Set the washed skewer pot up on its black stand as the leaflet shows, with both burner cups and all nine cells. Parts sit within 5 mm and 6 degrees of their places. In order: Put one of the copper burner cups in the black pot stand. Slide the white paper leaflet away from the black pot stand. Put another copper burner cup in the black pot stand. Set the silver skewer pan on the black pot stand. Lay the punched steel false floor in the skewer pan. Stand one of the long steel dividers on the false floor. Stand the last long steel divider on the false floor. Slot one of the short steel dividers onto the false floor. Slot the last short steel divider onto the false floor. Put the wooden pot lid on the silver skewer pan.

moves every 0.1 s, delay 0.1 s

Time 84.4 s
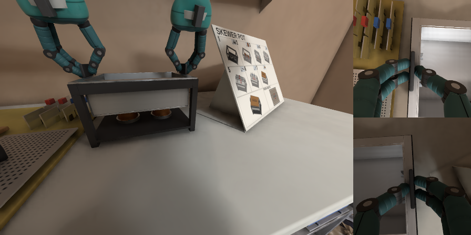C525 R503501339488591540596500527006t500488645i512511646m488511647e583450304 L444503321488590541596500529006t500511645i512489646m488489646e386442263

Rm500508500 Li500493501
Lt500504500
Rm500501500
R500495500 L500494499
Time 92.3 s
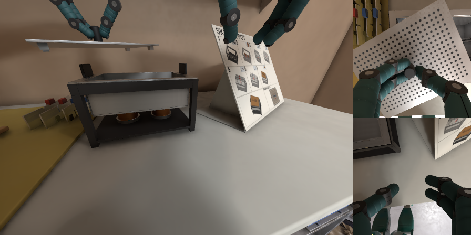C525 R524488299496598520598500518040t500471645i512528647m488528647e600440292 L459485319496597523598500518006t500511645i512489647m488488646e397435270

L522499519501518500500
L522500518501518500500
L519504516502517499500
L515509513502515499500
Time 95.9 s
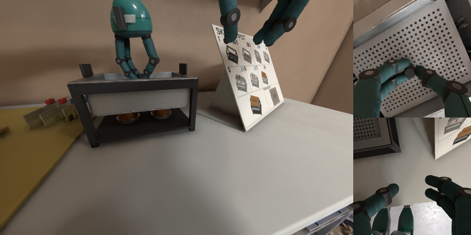C525 R524488299496598520598500518040t500471645i512528647m488528647e600440292 L474508330501598518597503475006t500512645i512489647m488488646e409450281

L500504500
L500505500
L500505500
L500505500
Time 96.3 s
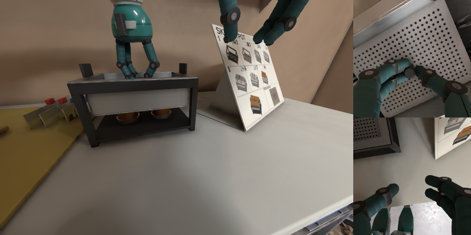C525 R524488299496598520598500518040t500471645i512528647m488528647e600440292 L474511330501598518597503475006t500512645i512489647m488488646e409450281

L500505500
L500505500
L500505500
L500505500
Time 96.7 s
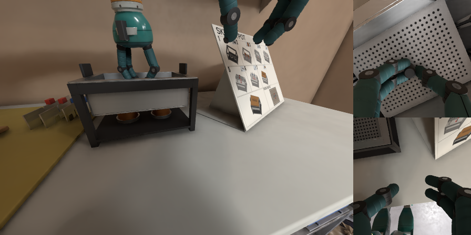C525 R524488299496598520598500518040t500471645i512528647m488528647e600440292 L474513330501598518597503475006t500512645i512489647m488488646e409451281

L500505500
L500505500
L500505500
L500504500
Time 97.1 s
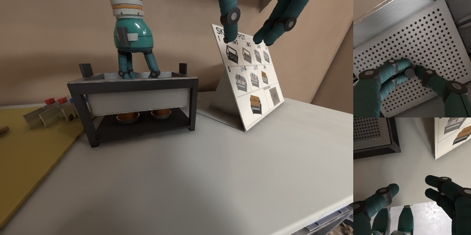C525 R524488299496598520598500518040t500471645i512528647m488528647e600440292 L474515330501598518597503475006t500512645i512489647m488488646e409453281

hold
L500499500
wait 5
L500500500t500490496i500509497m500508497
Lt500501500i500501500m500501500
Lt500502500i500499500m500499500
Lt500503500i500497500m500497500
Lt500503500i500496500m500496500
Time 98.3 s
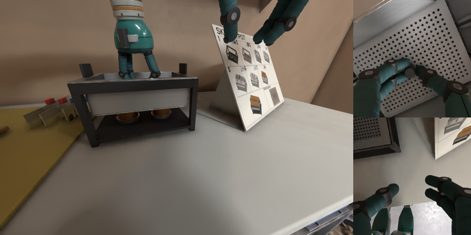C525 R524488299496598520598500518040t500471645i512528647m488528647e600440292 L474516330501598518597503475010t500514645i512488647m488486646e409453281

Lt500506500i500492500m500493500
Lt500506500i500493499m500493500
Li500495499m500496500
Li500498500m500499500
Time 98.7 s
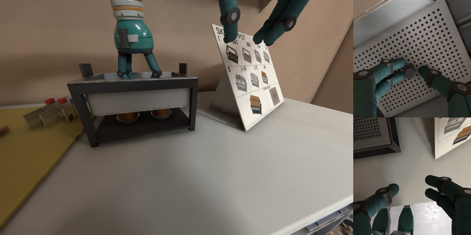C525 R524488299496598520598500518040t500471645i512528647m488528647e600440292 L474516330501598518597503475022t500520645i512481647m488480646e409453281

Lm500501500
L500495500
L500485499
L499471500500499499500
L498459500499497498500
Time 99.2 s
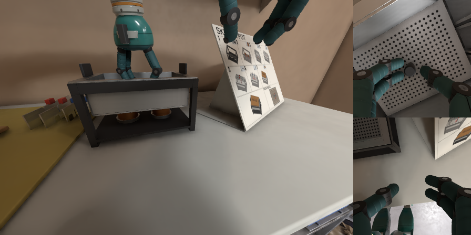C525 R526490302496598520598500518040t500471645i512528647m488528647e602442296 L475515334501598518597503475024t500521645i512479647m488480646e411454284

L489455501499495497500t500498499i500503499m500501500
L476458503498493496500t500495498i500505498m500504499
L463470504497491496500t500498500i500502500m500501500
L454484506497491495500t500496499i500503499m500503499
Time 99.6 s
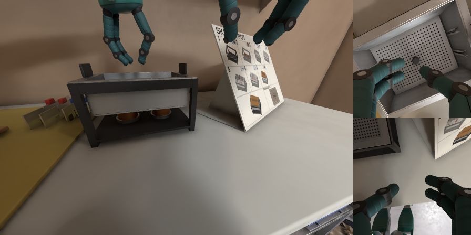C525 R524488299496598520598500518040t500471645i512528647m488528647e600440292 L469495331504599516598499482021t500519645i512481646m488481646e406444278

L449496506498492495500t500502502i500498501m500499501
L447502506498493496500t500502501
L447506506498493496500t500503501
L448509506499492496500e476504481
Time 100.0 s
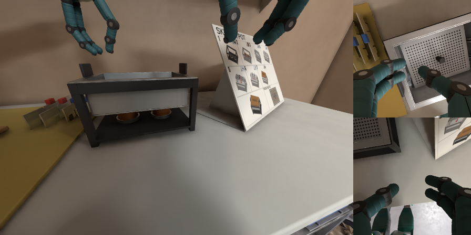C525 R524488299496598520598500518040t500471645i512528647m488528647e601440292 L447491333509599514599491495020t500519645i512482646m488482646e393445270

L449513506499492496500
L450516506499493496500
L450519506499493496500
L451521507499493496500
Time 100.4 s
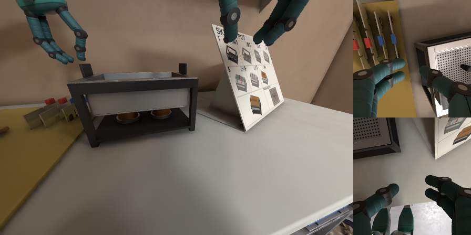C525 R524488299496598520598500518040t500471645i512528647m488528647e601440292 L425497336514598513599485506022t500520645i512481647m488481647e383448262

L451522506499493496500
L452522505500492496500
L456524505500493497500
L462528504500494497500
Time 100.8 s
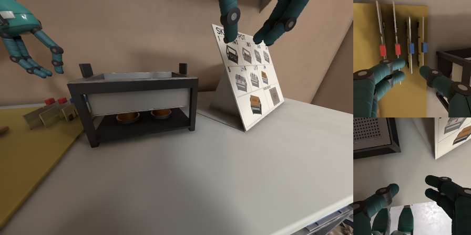C525 R524488299496598520598500518040t500471645i512528647m488528647e600440292 L404506338519597514596479517022t500520645i512481647m488481647e378454257

L475528504500496498500
L489523502
L498515501
L500506500
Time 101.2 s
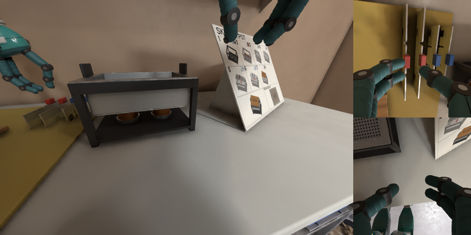C525 R524488299496598520598500518040t500471645i512528647m488528647e601440292 L393517340522597514594475523022t500520645i512481647m488481647e377459257

hold
hold
L500506500
L501511500
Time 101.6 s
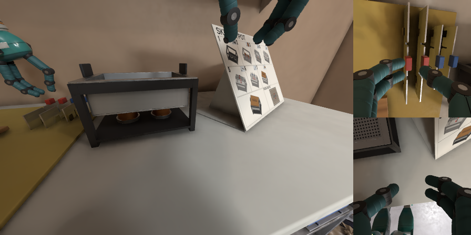C525 R524488299496598520598500518040t500471645i512528647m488528647e600440292 L393519340521597515594476523022t500520645i512481647m488481647e377460257

L501515500
L500514500500499500500
L500513500
L501511500
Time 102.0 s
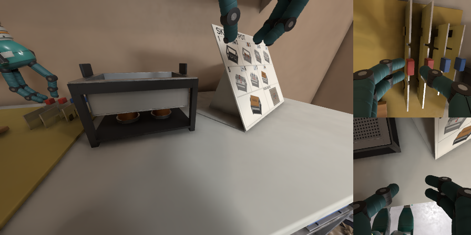C525 R524488299496598520598500518040t500471645i512528647m488528647e600440292 L393524340521597515594476524022t500520645i512481647m488481647e377463257

hold
hold
L499500500
Lt500495500i500505500m500506500
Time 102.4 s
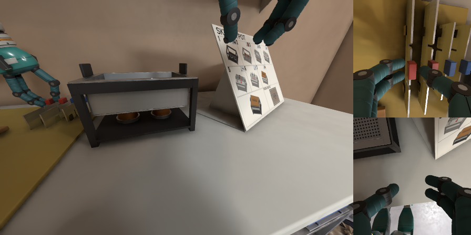C525 R524488299496598520598500518040t500471645i512528647m488528647e600440292 L393527340521597515594476524022t500520645i512481647m488481647e377464257

hold
Lt500495500i500505500m500506500
Lt500495500i500505500m500506500
Lt500495500i500505500m500506500
